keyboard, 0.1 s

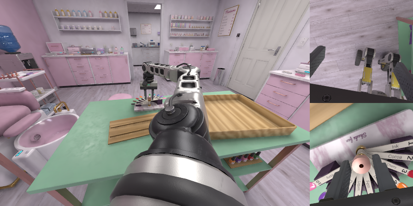R -40 344 641, 0 100 -1, -100 0 -2, 35. L -452 74 -243, 0 100 0, 25 0 97, 110. Base. Head -76 31. Camera 428, 0 52 86, 100 0 0

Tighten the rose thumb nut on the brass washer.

R> q1
